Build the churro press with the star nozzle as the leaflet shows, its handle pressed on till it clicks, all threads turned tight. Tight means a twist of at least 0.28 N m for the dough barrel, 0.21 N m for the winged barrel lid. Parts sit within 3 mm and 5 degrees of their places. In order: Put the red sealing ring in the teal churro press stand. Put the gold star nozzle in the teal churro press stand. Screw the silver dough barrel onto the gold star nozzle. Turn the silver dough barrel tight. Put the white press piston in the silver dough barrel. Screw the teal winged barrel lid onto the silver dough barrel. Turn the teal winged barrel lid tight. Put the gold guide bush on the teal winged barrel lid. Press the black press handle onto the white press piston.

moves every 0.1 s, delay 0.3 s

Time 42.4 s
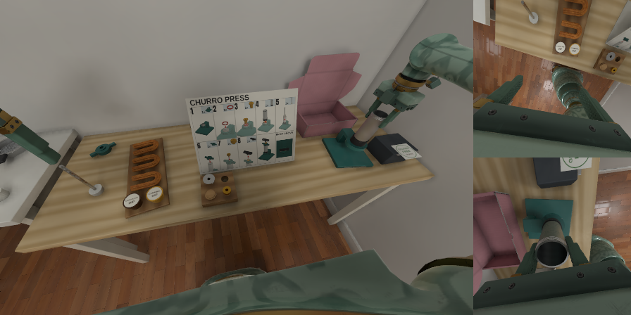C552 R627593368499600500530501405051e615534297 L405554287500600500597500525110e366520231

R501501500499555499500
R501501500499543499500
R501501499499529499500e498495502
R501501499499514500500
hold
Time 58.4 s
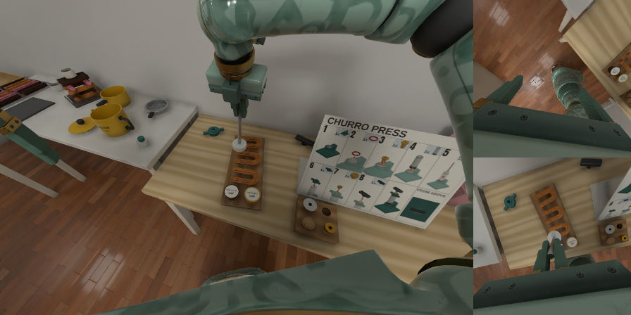C552 R502562336509596526594500467009e569509314 L405554287500600500597500525110e366520231

hold
hold
R500499500
hold
B501499494
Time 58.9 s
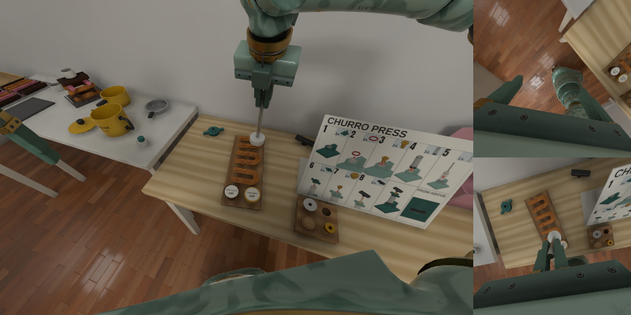C552 R515555335508596526595500469009e582506309 L405554287500600500597500525110e366520231

B502496484
B503492471
B504489460
B505487449
B506485439
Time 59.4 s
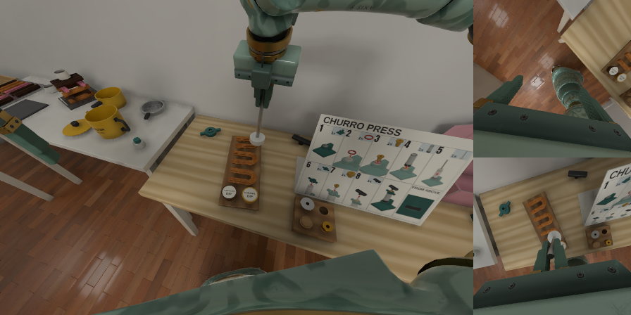C552 R515554335508596526595500469009e582506310 L406555287500600500597500525110e366520229

B506483432
B507481426
B507480422
B508479419
B508479419
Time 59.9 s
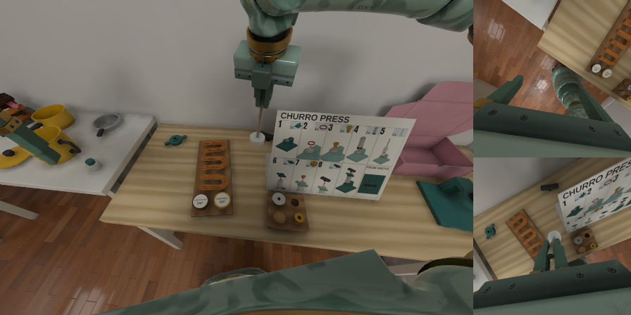C552 R515555335508596526595500469009e579506311 L405555287500600500597500525110e365520227

B508479420
B507480424
B506482429
B506484436
B505486445
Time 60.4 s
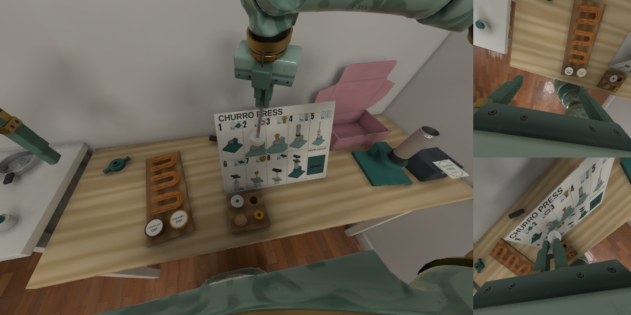C552 R515555335508596526595500469009e579506310 L405554287500600500597500525110e364520226

B505489455
B504491466
B503494478
hold
hold
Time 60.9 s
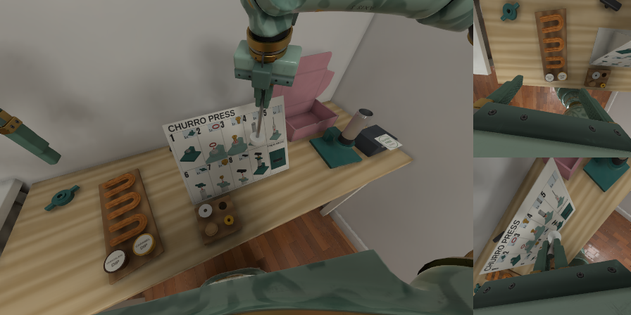C552 R515555335508596526595501469009e580506310 L405554287500600500597500525110e365520229

hold
hold
hold
R513498505
R526495511
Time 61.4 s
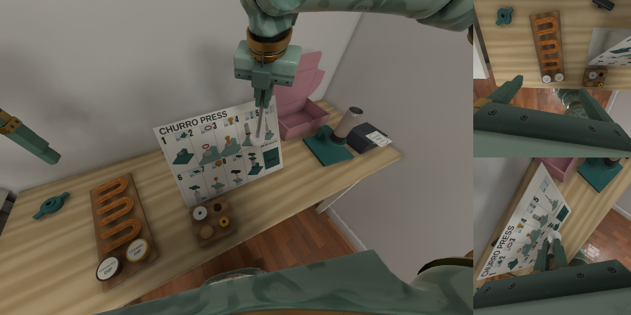C552 R515555335508596526595500469009e583506309 L405554287500600500597500525110e366520231

R541492519500502500500
R551490524500504499500
R557489526500505499500
R558487527500505500500e532510485
R559486528500506500500e529513486
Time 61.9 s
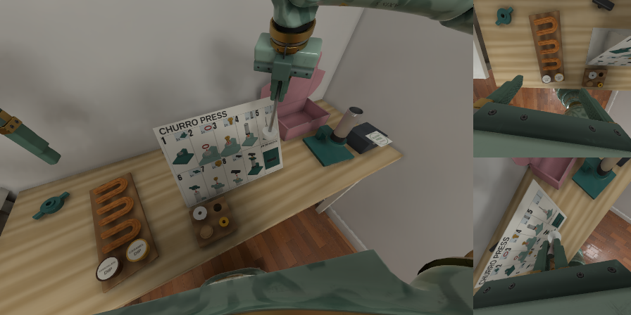C552 R524553340508596526595500468009e590507307 L405554287500600500597500525110e366520231

R560487528500506500500
R561490527501506499500
R562492527501506499500
R562496526500506499500
R562500526500506500500
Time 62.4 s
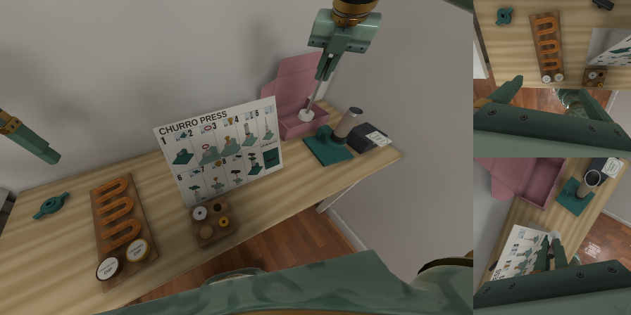C552 R557546356511596524591500459009e605513300 L405554287500600500597500525110e366520231

R561504526501506500500
R561505526501506499500
R558506524501505499500
R552507521
R541507517
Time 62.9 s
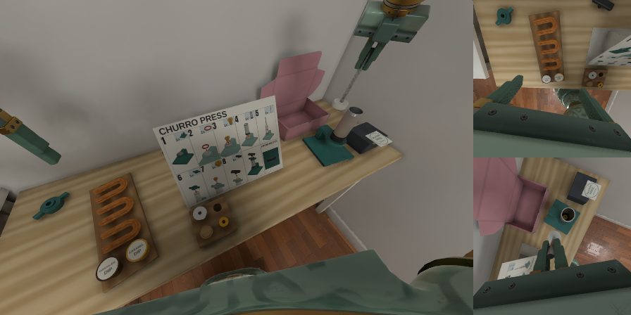C552 R589546370513596523586500449009e612518296 L405554287500600500597500525110e366520231

R528506512500501499500
R514503507
hold
hold
hold
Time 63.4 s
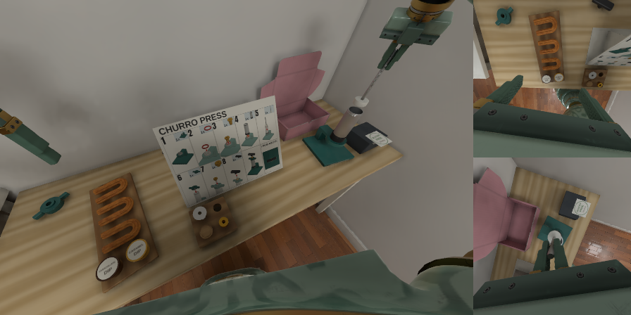C552 R610550379515596523584500446009e611521298 L405554287500600500597500525110e365520231

hold
hold
hold
R499498499
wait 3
R496503494
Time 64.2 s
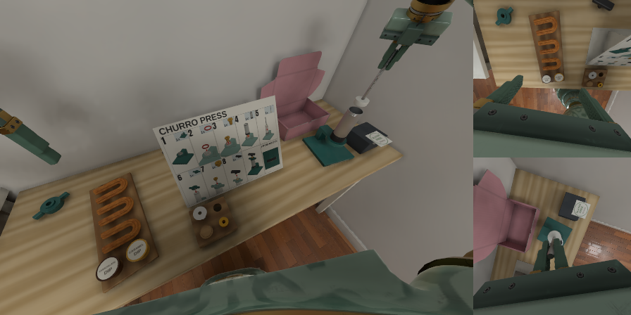C552 R611550380515596523584500445009e610522299 L405554287500600500597500525110e366520231

R493506489500500501500
R493507487
R494505490
R496504493
R497504496
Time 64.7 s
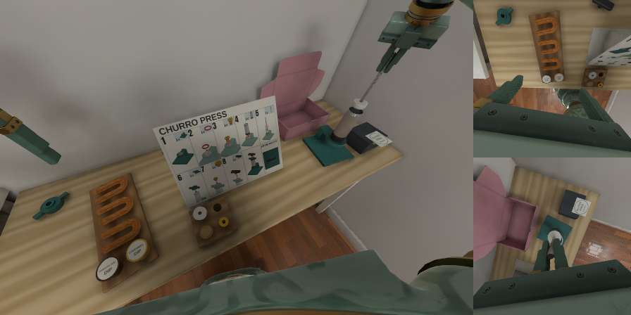C552 R610551378515596523584500445009e613522297 L405555287500600500597500525110e366520231

R499505498
R500505499
R500505499
R500505499
hold
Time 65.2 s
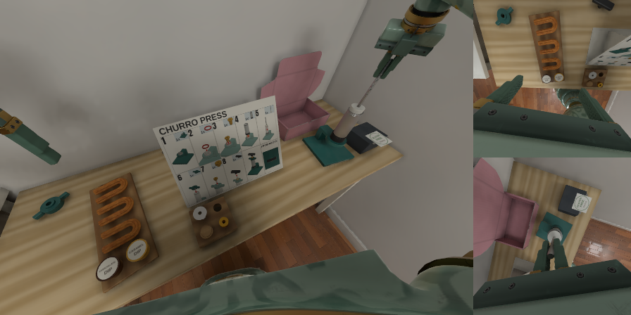C552 R608555375515596523584500445009e615524295 L405554287500600500597500525110e366520231

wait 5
R500499499
hold
hold
R500507499
R500516499
R500521499
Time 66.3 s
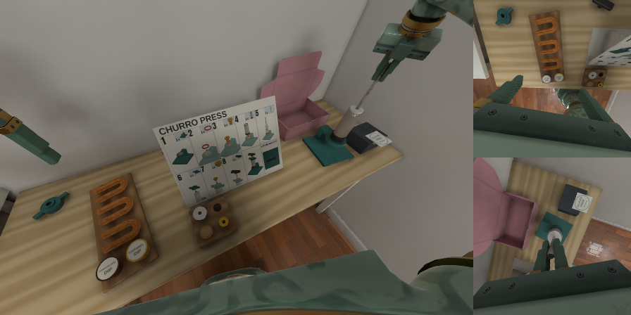C552 R608557375515596523584500445009e616525294 L405554287500600500597500525110e366520231

R500522499
R500522499
R500522499
R500522499
R500522499
